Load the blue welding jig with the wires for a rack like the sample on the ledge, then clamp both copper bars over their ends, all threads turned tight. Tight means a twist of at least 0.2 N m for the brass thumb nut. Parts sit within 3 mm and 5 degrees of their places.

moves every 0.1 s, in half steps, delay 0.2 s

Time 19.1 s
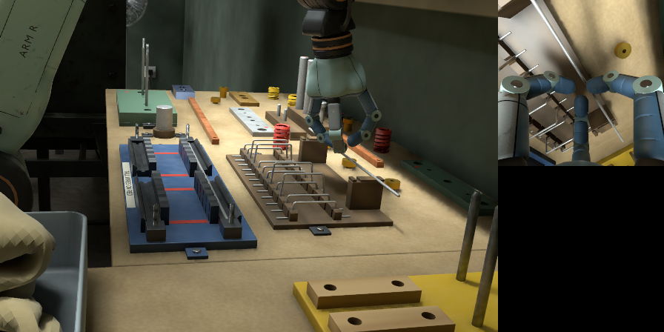C518 R542565475521598506569489428016t500484632i514508632m486508633e454481434

R500504500
hold
hold
Rt500505500i496498500m504497500
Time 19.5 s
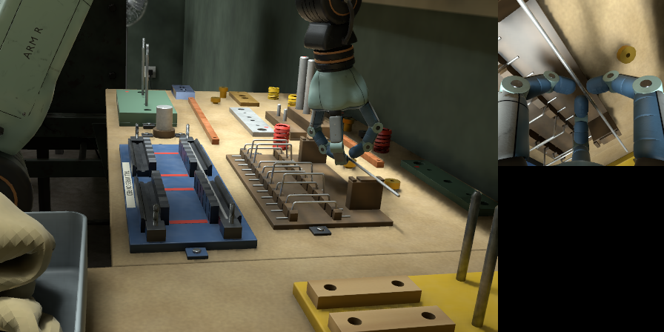C518 R542567475522597506569489428016t500484632i514508632m486508633e455481434

hold
Ri496498500m504497500
Rt500504500i496498500m505497500
Rt500504500i496498500m505497500
Rt500504500i501500500m505497499
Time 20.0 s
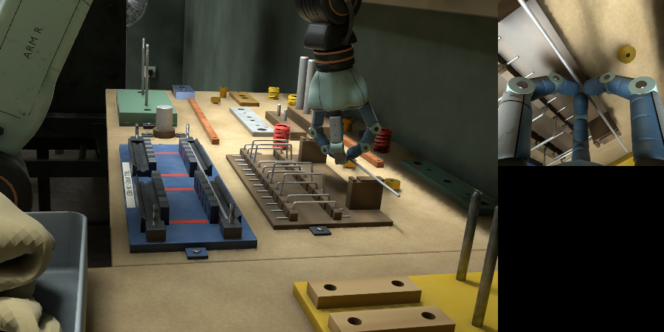C518 R542567475522597506569489428006t500490632i510506633m491505633e454481434

Rt500505500i501500499m504498499
Rt500501499i497498498m503499498
Rt500502497i493496496m505497495
Ri494497497m504497496
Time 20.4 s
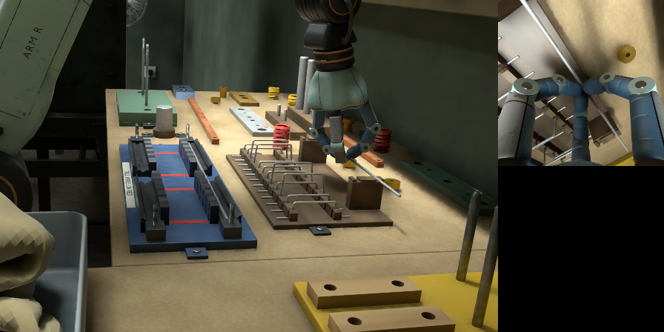C518 R542567475522597506569489428002t500493633i511506633m493504634e454481434

R500498500t500502498
R500484500
R498468498
R485462495500500502500
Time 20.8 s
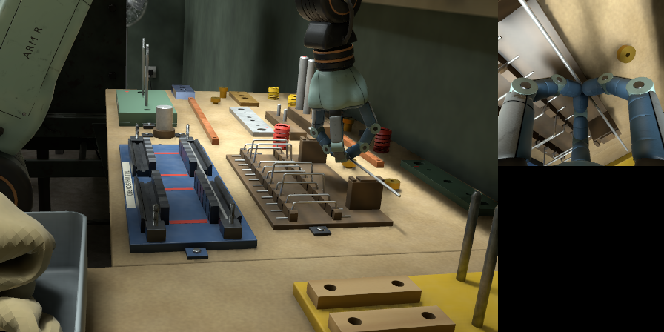C518 R542566475522597506569489428001t500492632i509505632m494503632e454481434

R467464491499500504500
R439478485496500511500
R415490478495500515500
R406496476496500517500m504498497
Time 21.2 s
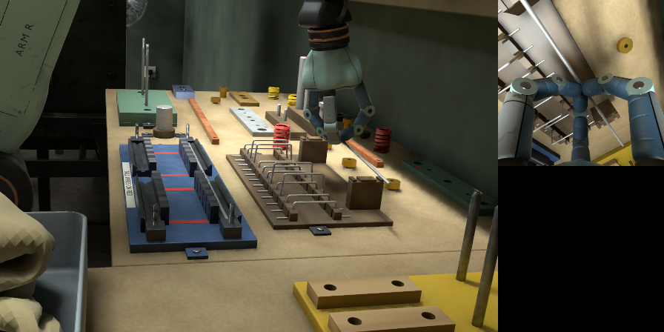C518 R535559473518598505569491428001t500492632i509505632m494503632e448478431

R404498475496500517500t500503498i495497497m505498496
R402500475496500517500i494497496
R402498475496500517500
R402498473496502519500
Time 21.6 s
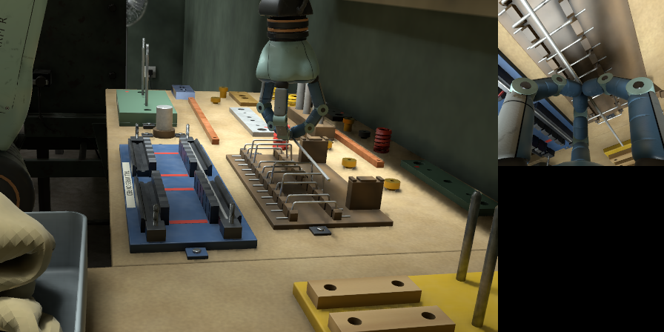C518 R513559468506600502570497429001t500492632i509505632m494503632e436475424

R402500473496502519500
R402500475494500520500
R402498475494500518500
R400500473496500517500
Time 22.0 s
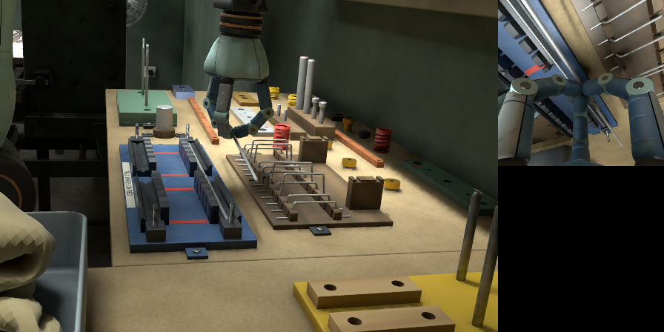C518 R491558462494600499570504428001t500492632i509505632m494503632e425474417

R404502473496500519500
R417514478496500519500
R433526484496500517500
R461534490495500515500
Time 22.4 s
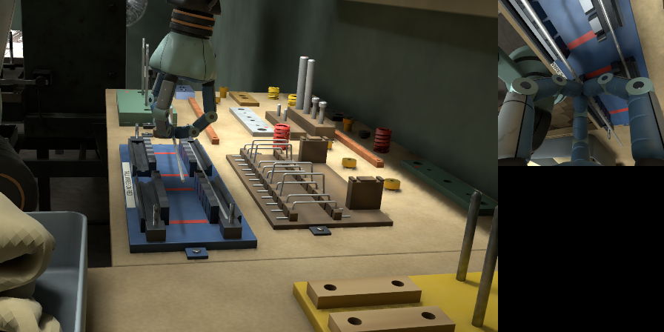C518 R471559456481598496569510428001t500492632i509505632m494503632e416475408

R483534496496500511500
R496520499
R498506498500500502500
R500500500
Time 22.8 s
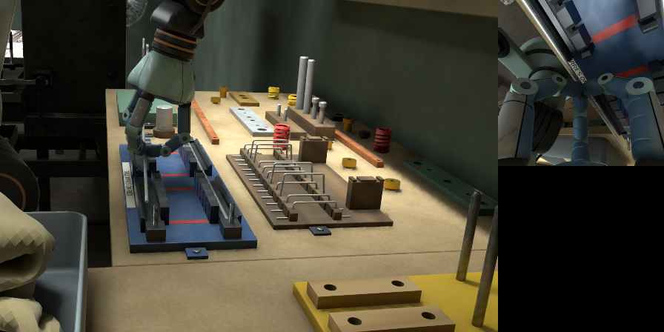C518 R465566455474596493568514428001t500492632i509505632m494503632e417475409

hold
hold
hold
R502512502498496500500
R503524503498492498500
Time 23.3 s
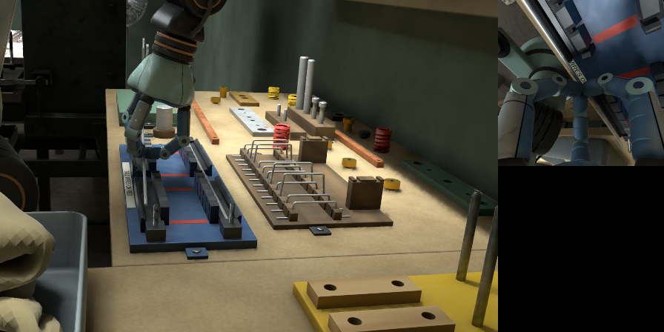C518 R465566455473596494568514428001t500492632i509505632m494503632e417475409

R503526503498494498500
R500522500
R500520500500498500500
R500516500
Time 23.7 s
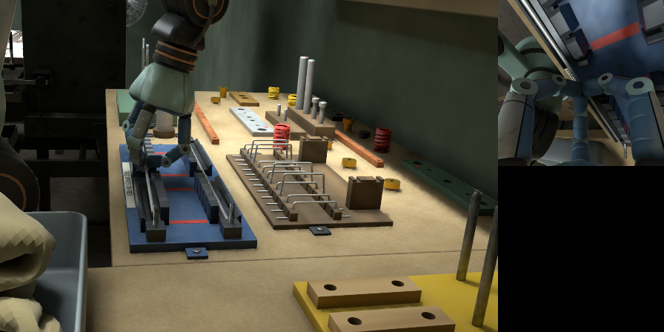C518 R465570455474596491571513431001t500492632i509505632m494503632e420475411

R500510500
hold
hold
hold
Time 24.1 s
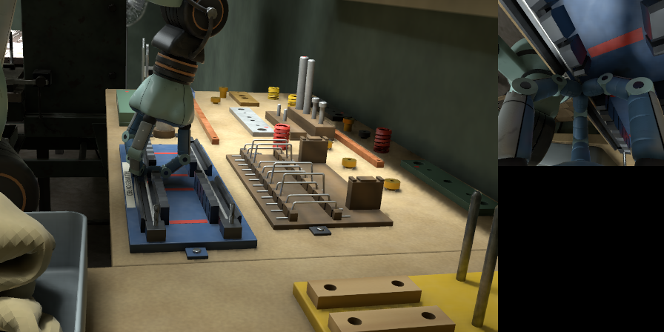C518 R465573455474596491571513431001t500492632i509505632m494503632e421475411

Rt500502498i495497497
Rt500498499i499499498m500501498
Rt500494500i503502500m494504500
Rt500492501i505503501m493505501
Ri506503501m493505501
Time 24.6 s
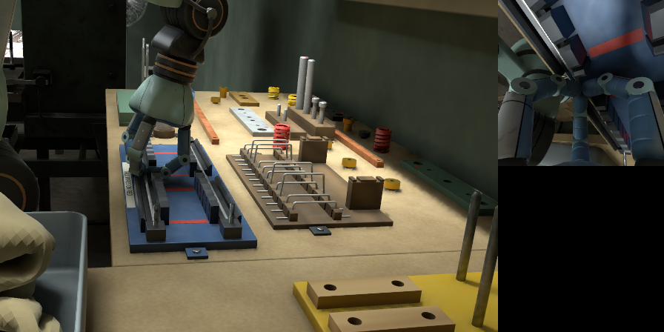C518 R465573455474596491571513431004t500490631i509505631m492504632e421475411

Ri503502501m496503501
hold
Rm499501500
hold
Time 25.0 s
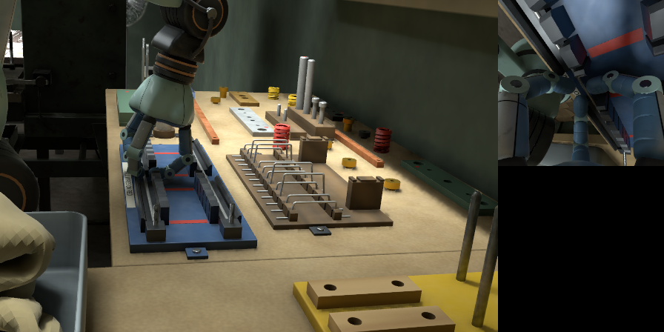C518 R465573455474596491571513431016t500484632i514508633m486508633e421475411

hold
R504490501
R509474502
R522460507501506494500
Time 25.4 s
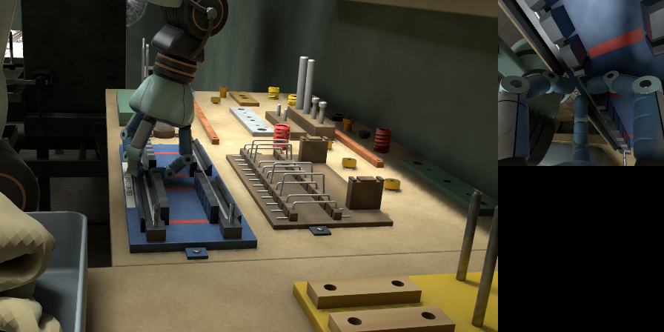C518 R466572455474596491571513431017t500484632i514508633m486508632e421475411

R540452512502518483500
R551448515504526474500m501500500
R557446518506530472500
R555452516506526474500
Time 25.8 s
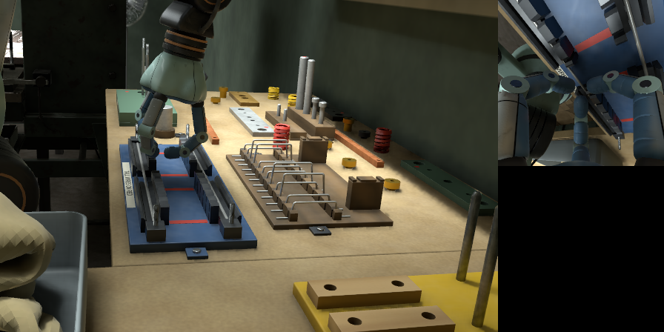C518 R474562458484599495564506423017t500484633i514508633m486508632e418475409

R542464513505520478500
R526476508503514485500
hold
hold
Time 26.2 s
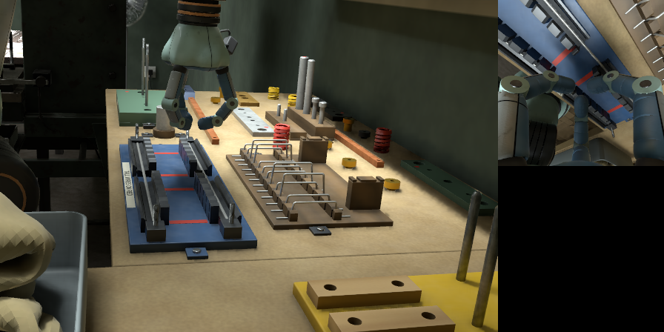C518 R484554461500600500551500414016t500484633i514508633m486508632e417475408

R500500500
hold
Rt500498502i502501502m497501502
Rt500484511i514508511m485508511
Rt500461517i535520517m465520517
Rt500448512i545526512m456526513
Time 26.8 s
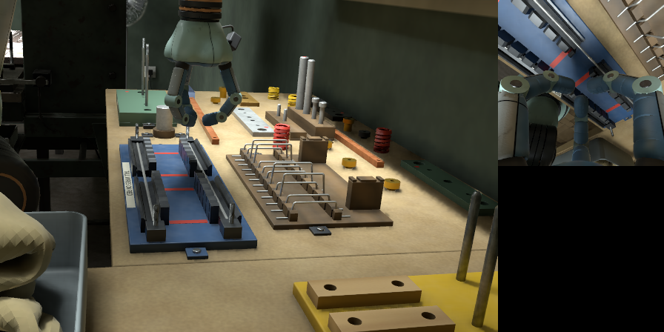C518 R484554461500600500551500414019t500482634i515509634m485509634e417475408

Rt500454503i540523503m461523504
Rt500471497i526515497m474515497
hold
Rm494503498
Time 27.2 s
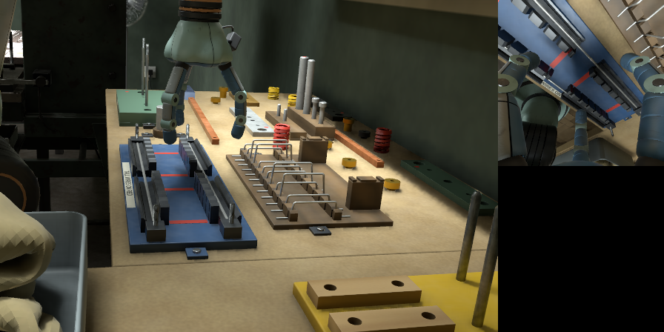C518 R484554461500600500551500414129t500426649i562536649m438536649e417475408

Ri502501499
R507502503500502500500t500513500i491494500m509494500
R520504506500504500500t500513500i490494500m510494500
R528504508500506500500t500511499i491495499m509495499
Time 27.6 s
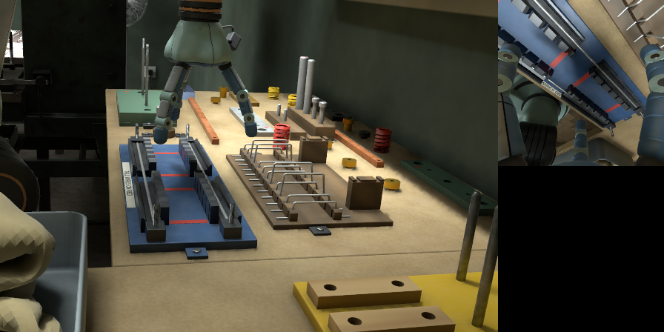C518 R484554461500600500551500414142t500418647i570541647m430541647e417475408

R531504509500508500500t500506499i492496499m508495499
R533504511500508500500t500505499i491495499m509495499
R533506511500508500500t500505500i491494500m510494500
R533506511502508500500t500506500i490494500m511494500
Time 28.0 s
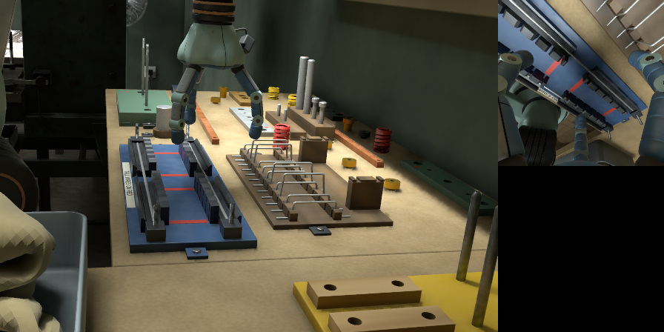C518 R490555463500600500546500411116t500434647i557533647m443533647e422475413

R533504509502508498500t500507500i490494500m511494500
R533504509500508498500t500508500i490494500m511494500
R533506511500508500500t500508500i490494500m511494500
R533504511500508500500t500508500i490494500m510494500
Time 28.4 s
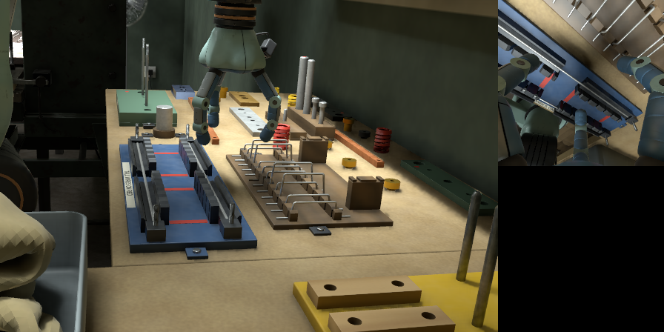C518 R497556465500600500541500409091t500441646i545526647m456525646e428474418

R533504511500508500500t500509500i489494500m510494500
R533506509500508498500t500511500i489494500m510494500
R533506511500508498500t500512500i489494500m510494500
R531504511500508500500t500512500i489494500m510494500
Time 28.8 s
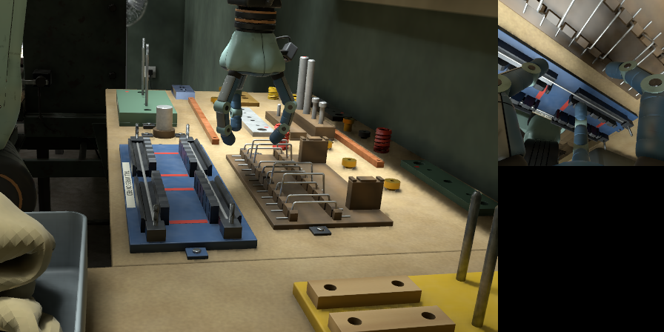C518 R505557467500600500535500406065t500452646i533519647m468518647e434475422

R533504509500508500500t500512500i489494500m510494500
R533504509500508500500t500512500i489494500m511494500
R533506511502508500500t500512500i495497500m505497500
R529512510502506498500t500512500i495497500m505497500
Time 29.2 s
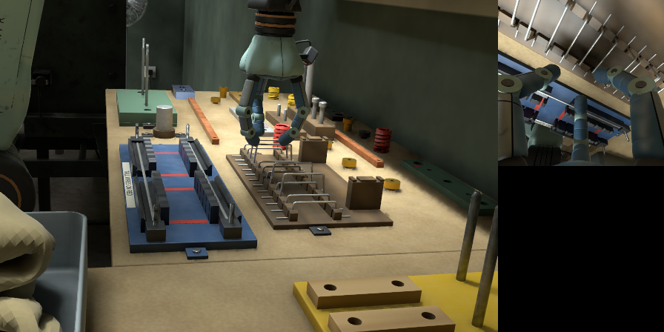C518 R512558469500600500529500404036t500468647i520512647m480511647e440476426

R520522506500504498500t500507500i498499499m502499499
R511534504t500502498i493496497m507496497
R504542501t500504500i499499500m501500500
R502542500t500503499i497498499m503499499
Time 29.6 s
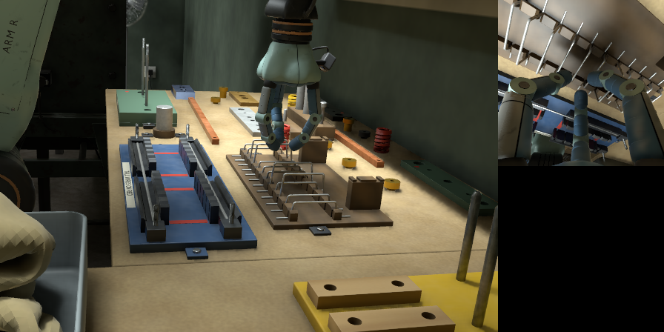C518 R518562471500600500525500403019t500480647i514508647m486508646e445477429

R500536500t500506498i495497497m505497497
R500524500t500502501i502501501m498501501
Rt500501500i499500500m501499500
Rt500503499i496498498m504498498
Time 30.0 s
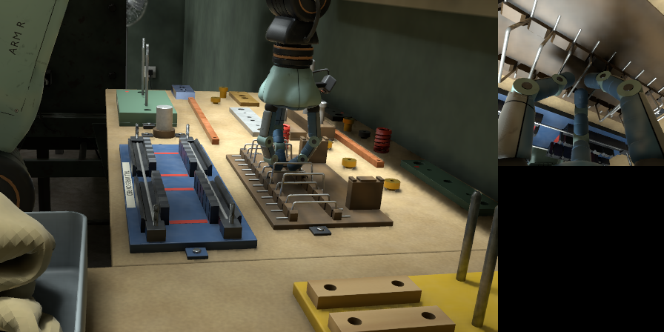C518 R518570471500600500525500403009t500485645i509505644m491506644e447478430

Rt500499501i503501501m497501501
Ri504502502
hold
hold
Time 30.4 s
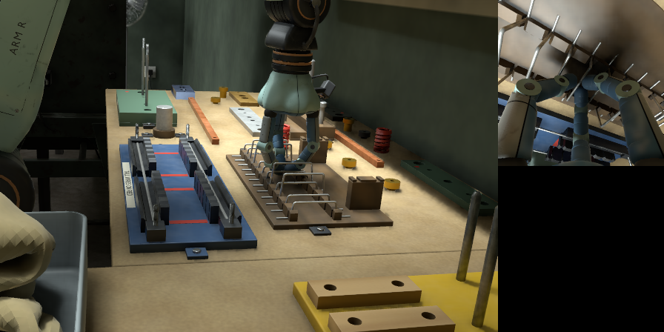C518 R518571471501600500525500403010t500485646i510506645m490506645e447478430

Rt500504500i497499500m502499501
Rt500506500i496498500m504498501
Ri495497500m504498500
Rt500506500i496497500m505497500
